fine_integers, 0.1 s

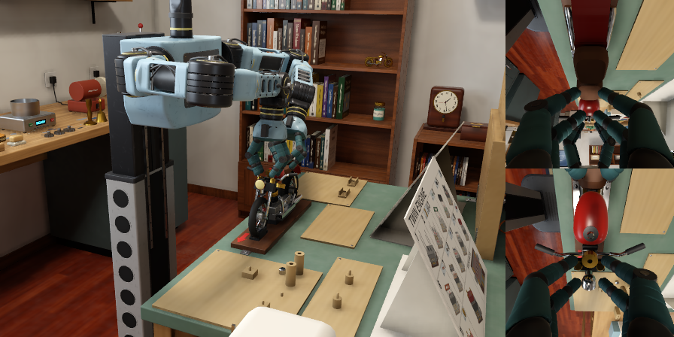R 338 -81 981, 0 -14 -99, 100 4 0, 31, tips 19 -24 131, 19 24 131, -19 21 130, -19 -21 130. L 338 46 972, 1 -62 -79, 100 0 1, 22, tips 18 19 130, 19 -20 130, -19 -13 128, -19 13 128. Base. Camera 803 -1242 1370, -38 88 -29, 91 40 2
33848,-8127,98112,21071,21954,-1480,3119,1876,-2386,13091,1857,2353,13094,-1857,2055,13025,-1857,-2071,13041,33817,4585,97159,18327,18362,-6250,2218,1843,1860,12978,1857,-1978,12990,-1857,-1282,12840,-1857,1294,12837,0,0,0

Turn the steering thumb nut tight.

34854,-7775,98156,13870,26835,-968,3067,1877,-2434,13092,1857,2348,13089,-1857,2280,13088,-1857,-2287,13077,33822,4567,96593,18310,18373,-6302,691,1830,1460,12922,1657,-1394,12935,-1857,-1245,12830,-1857,1245,12816,-17,-1,0
